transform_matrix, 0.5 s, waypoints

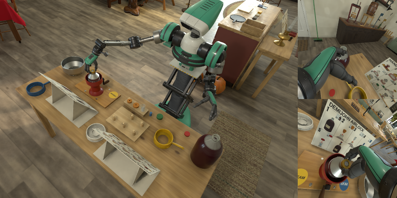R 615 -507 241, 0 0 -100, 98 -20 0, 32, tips 15 21 125, 24 68 125, 6 69 125, -10 41 66, -21 39 59. L 498 353 340, 79 -14 -59, -17 -99 0, 96, tips 15 12 123, 21 -106 124, 4 -106 125, -13 -107 122, -28 -104 102. Base. Camera 1277 440 1182, -57 -35 -74, -60 79 9
right matrix: 0.203 0.979 -0.002 0.615 0.979 -0.203 -0.002 -0.507 -0.003 -0.002 -1.000 0.241; gripper: 0.032; thumb: 0.015 0.021 0.125; index: 0.024 0.068 0.125; middle: 0.006 0.069 0.125; ring: -0.010 0.041 0.066; little: -0.021 0.039 0.059
left matrix: 0.586 -0.169 0.793 0.498 -0.097 -0.986 -0.138 0.353 0.805 0.003 -0.594 0.340; gripper: 0.096; thumb: 0.015 0.012 0.123; index: 0.021 -0.106 0.124; middle: 0.004 -0.106 0.125; ring: -0.013 -0.107 0.122; little: -0.028 -0.104 0.102
base: 0.000 0.000 0.000

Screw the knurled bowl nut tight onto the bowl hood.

right matrix: 0.237 0.971 0.002 0.615 0.971 -0.237 -0.002 -0.507 -0.002 0.003 -1.000 0.241; gripper: 0.014; thumb: 0.018 0.055 0.114; index: 0.022 0.054 0.121; middle: 0.006 0.055 0.119; ring: -0.010 0.041 0.061; little: -0.020 0.039 0.056
left matrix: 0.585 -0.169 0.793 0.498 -0.097 -0.986 -0.138 0.353 0.805 0.004 -0.593 0.340
base: 0.000 0.000 -0.001
